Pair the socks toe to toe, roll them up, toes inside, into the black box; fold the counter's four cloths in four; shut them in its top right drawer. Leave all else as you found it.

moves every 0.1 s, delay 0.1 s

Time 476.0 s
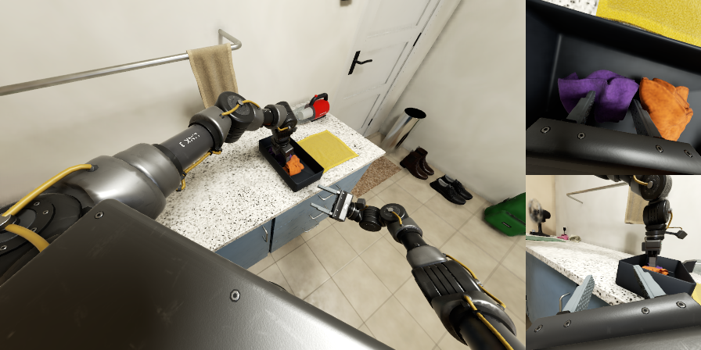C552 R553647340409491542542462583069e607615258 L526660401511598519557510418062e481565347 E525552

hold
hold
L499501501499500500492
L498502503
L497502504
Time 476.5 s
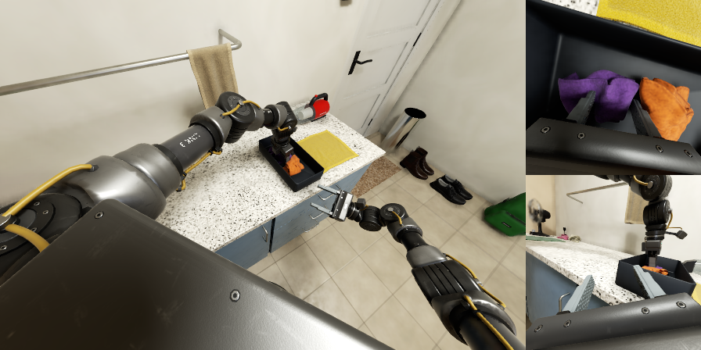C552 R553647340409491542542462583069e607615258 L526660402510598519557510418062e481565347 E525552

L497502504
L497502504499500499492
L497502504
L497502503499501499492
L497501504
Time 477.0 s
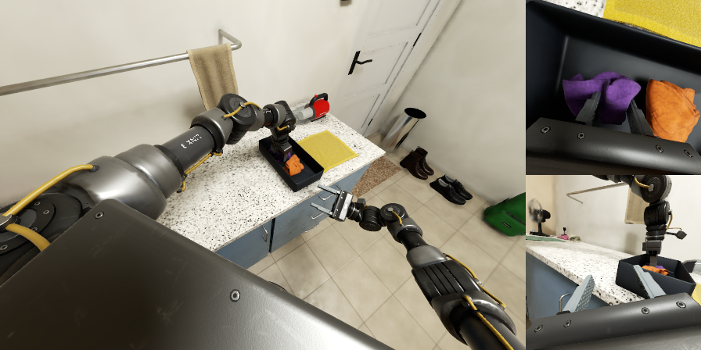C552 R553647340409491542542462583069e607615259 L525660404511598519557510418041e482566346 E525552

L497501504498500499492
L497501504498500499500
L498501503498501499492
L498501503498501499500
L499501502498500499492
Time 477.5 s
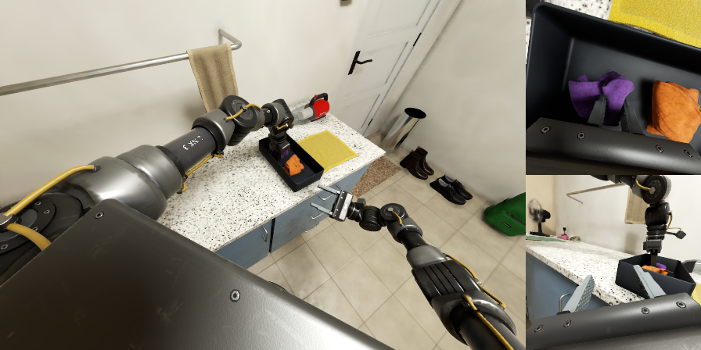C552 R553647340409491542542462583069e607615258 L523659406512598517556507417024e483567346 E525552

hold
L500502499500500500492
hold
hold
hold
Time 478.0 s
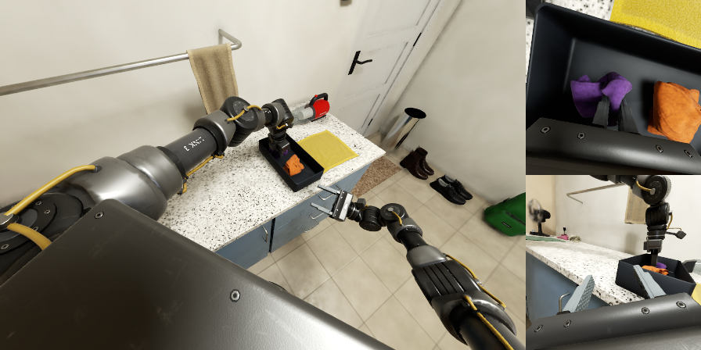C552 R553647340409491542542462583069e607615258 L523659406512598517556507418015e483567345 E525552

L500495500499500500494
L500488501
L500483501
L499479501
L500477501
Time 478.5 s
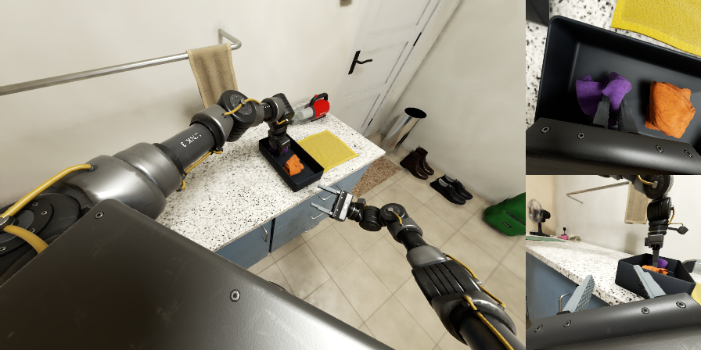C552 R553647340409491542542462583069e607615258 L523654406512598516556506418014e482564346 E525552

L500475502
L500475501
L501475501
L501477501
L500479501
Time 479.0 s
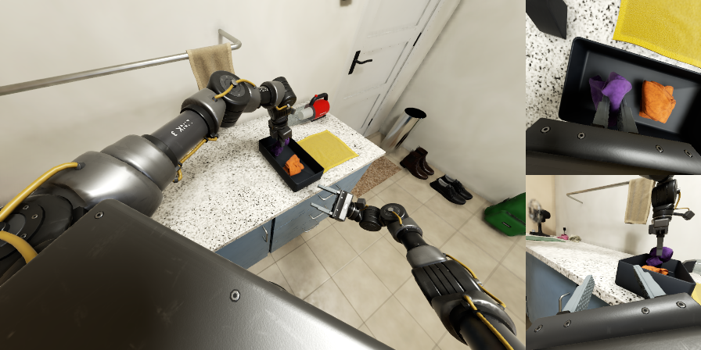C552 R553647340409491541542462583069e607615258 L523641407512598516556506418014e479554349 E525552

L500481501
L500484501
L500490500
hold
hold
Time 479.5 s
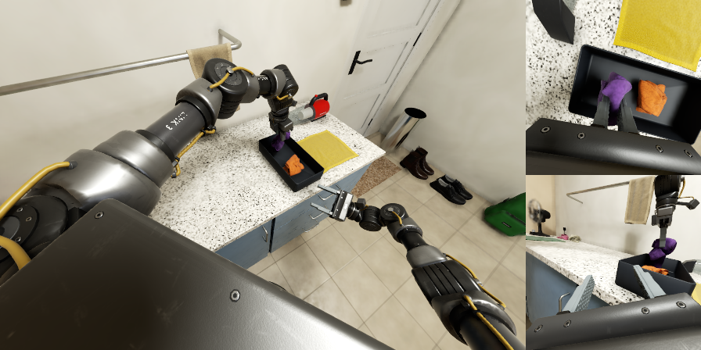C552 R553647340409491542542462583069e607615258 L523633408512598516556506418014e478548349 E525552

hold
hold
hold
hold
hold
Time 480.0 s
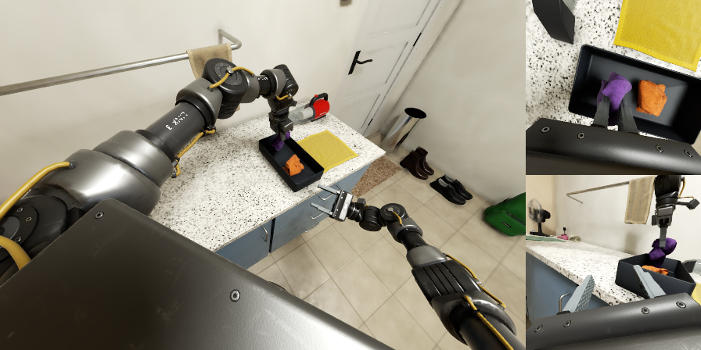C552 R553647340409491542542462583069e607615258 L523633408512598516556506418014e478548349 E525552

hold
hold
hold
hold
hold
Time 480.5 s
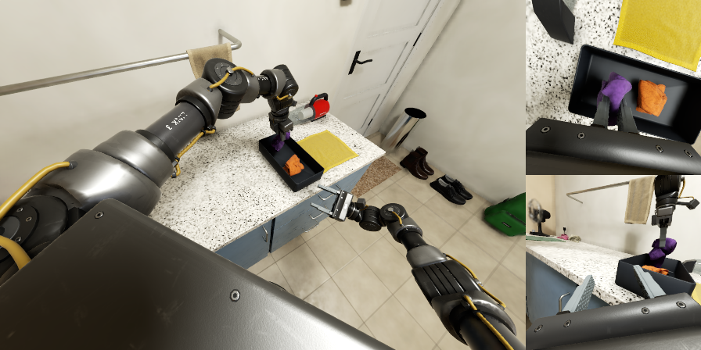C552 R553647340409491542542462583069e607615258 L524633408512598516556506418014e478548349 E525552

hold
hold
hold
hold
hold
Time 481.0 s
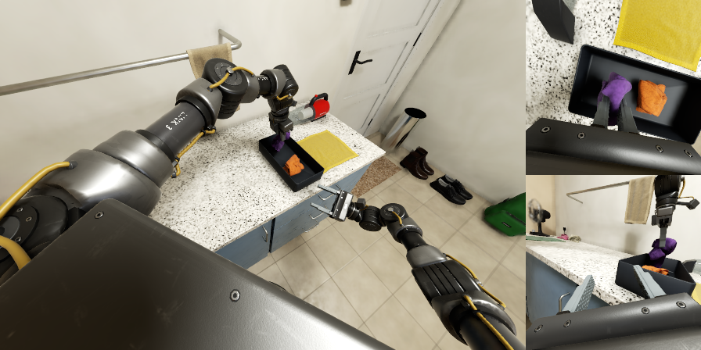C552 R553647340409491542542462583069e607615258 L524633408512598516556506418014e478548349 E525552

hold
L501504501
L502509502501500500500
L503512502502500501500
L502512502502500501500
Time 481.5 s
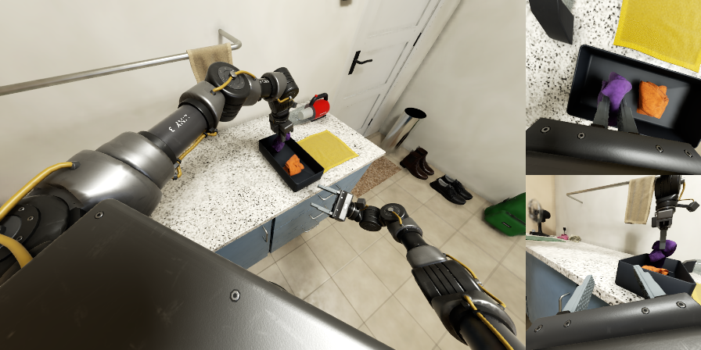C552 R553647340409491542542462583069e607615258 L524636408512598517556507418014e479549349 E525552

L501512503503500501500
L499512505503499501500
L497513507503499501500
L495514510504499501500
L494515511505499502500
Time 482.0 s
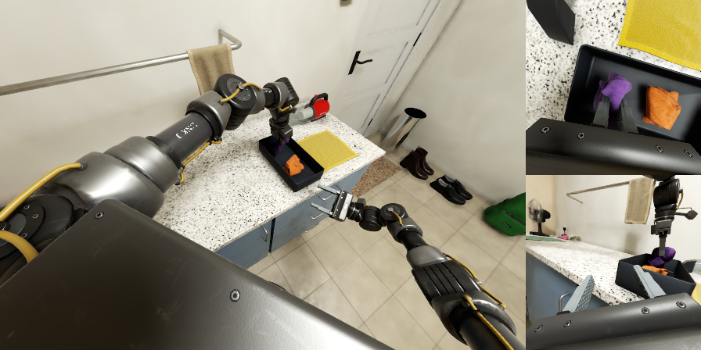C552 R553647340409491542542462583069e607615258 L524643411510597521557512419014e482555347 E525552

L493513511505499502500
L493512510505499501500
L492512511505499501500
L492512511505499502500
L493511510505499502500
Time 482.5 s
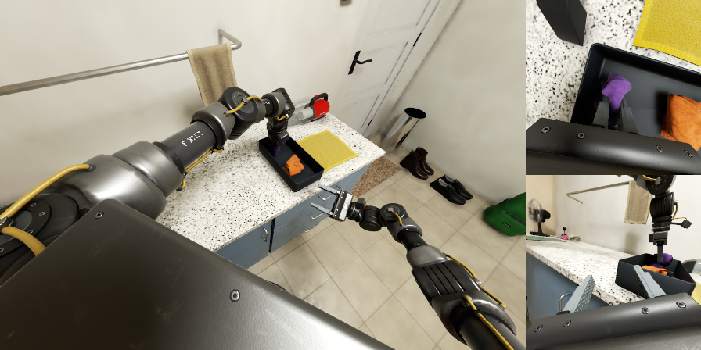C552 R553647340409491542542462583069e607615258 L520650417507595530558520421014e484562346 E525552

L494509509506499502500
L494509508506499502500
L494509507506499502500
L495508507506498502500
hold
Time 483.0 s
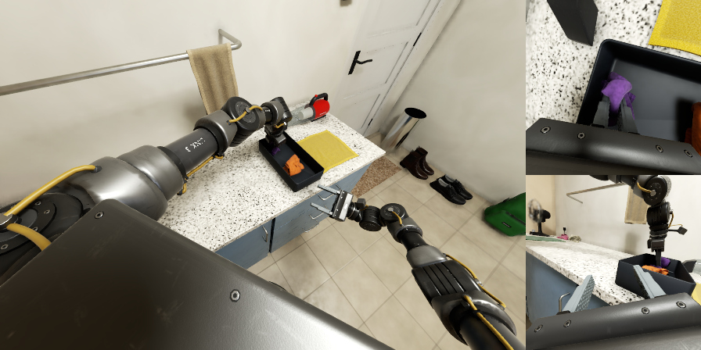C552 R553647340409491542542462583069e607615258 L516655421503592539559530425014e484567345 E525552

L499501501
hold
hold
L501499497503501503500
L502499494506501507500
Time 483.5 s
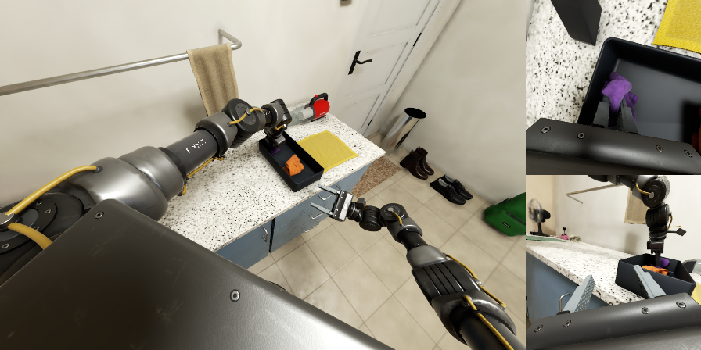C552 R553647340409491542542462583069e607615258 L516656422501591541559533426014e484568345 E525552

L503498492508501509500e505499500
L504498490509500510500e507504497
L504499489508500510500
L504501490508500509500
L504502491507500507500
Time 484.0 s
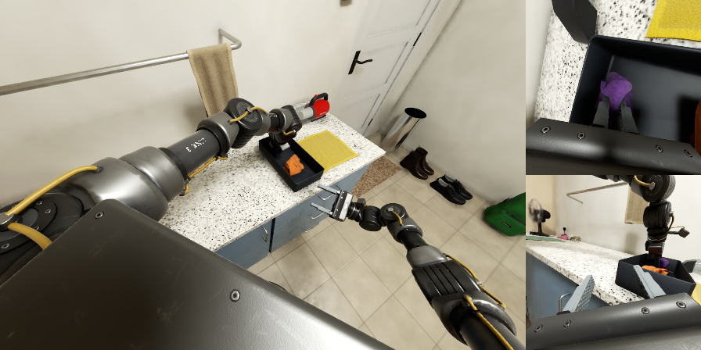C552 R553647340409491541542462583069e607615258 L518655417488584554551552431014e486567344 E525552

L503502492506500506500
L502501496504500504500
hold
hold
hold
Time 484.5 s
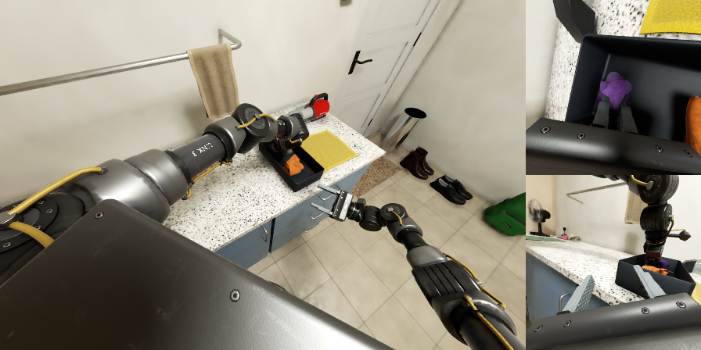C552 R553647340409491542542462583069e607615258 L519656415482578559547560435014e490569341 E525552

hold
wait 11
L501500497498501499540
L502499495495501497540
L503499494494501496540
L504499494493501496527
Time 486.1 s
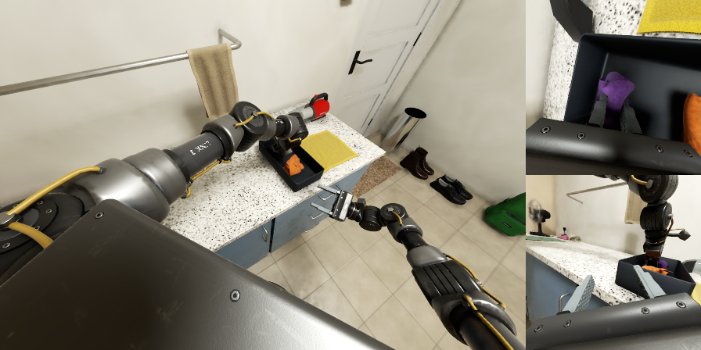C552 R553647340409491542542462583069e607615258 L519656414484581557548557433029e489568342 E525552

L504499494492502495500
L504498494492502495500
L503499494492502495500
L502499495492502496500
L502498496493502496500
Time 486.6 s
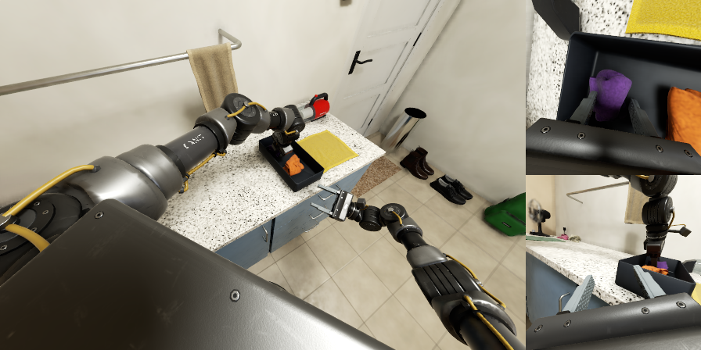C552 R553647340409491542542462583069e607615258 L521655410492589546550543425056e484565345 E525552

L502498497495501496500
L501499498497501498500
hold
hold
L501494498498499498500
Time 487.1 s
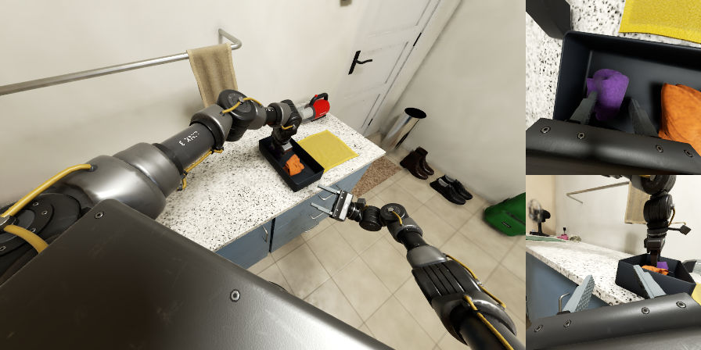C552 R553647340409491542542462583069e607615258 L522655409498592539550535421056e482563346 E525552

L501487496495499497500
L501481496494499496500
L501479495494499495500
L501478493494499495500
L500477491495499496500
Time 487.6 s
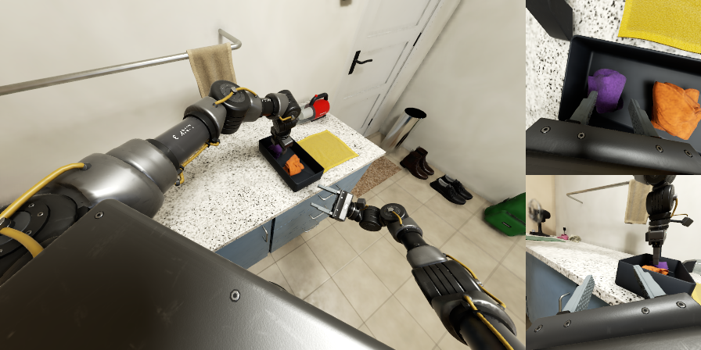C552 R553647340409491542542462583069e607615258 L523648407503595532553526419056e478558349 E525552

L500476489495499495500
L500476488495499495500
L499478489495500496500
L499479491496500496500
L500482492496499496500
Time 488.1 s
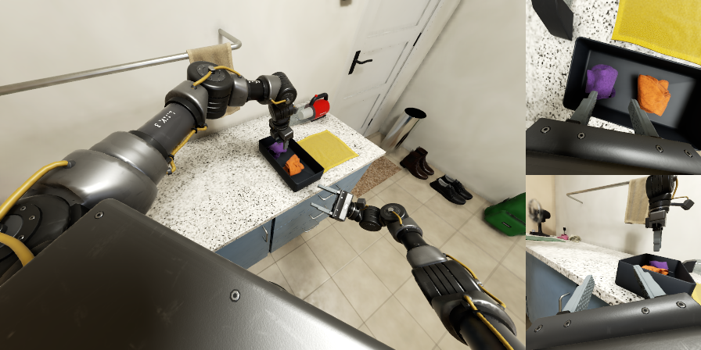C552 R553647340409491541542462583069e607615258 L523635402510597524555514418056e469549352 E525552

L500485493496499497500
L500491495
hold
hold
hold
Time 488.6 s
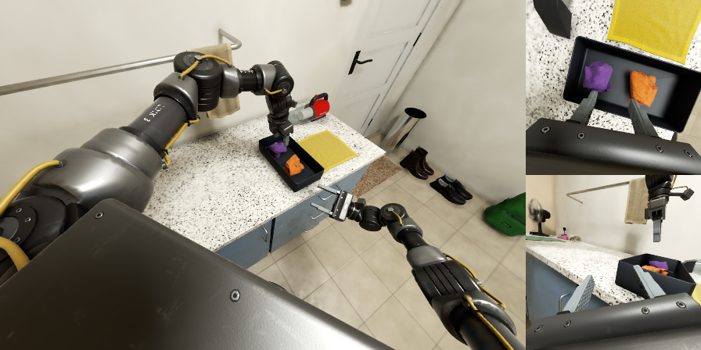C552 R553647340409491542542462583069e607615258 L523629399514597519557508418056e464545353 E525552

R503499496502497497492 L498499497500497499492
R507498493504495493500 L497499494500493499500
R509497492505494491500 L495499492500491499500
R508498491505493491492 L495498492499490500492
R509498491506493491500 L495498492499490500500
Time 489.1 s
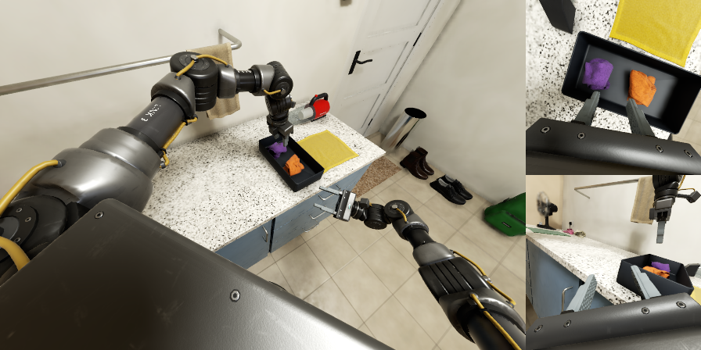C552 R556646337407497536534455583061e611611259 L522629397514597520563507423048e462545353 E525552

R508497491506493491492 L497499492499491499500
R509497491506492490500 L496499492499490499500
R509498491506492490500 L495499491499490500500
R511497491506492490500 L494499491500490500500
R511498489506492489500 L495498491500489499500
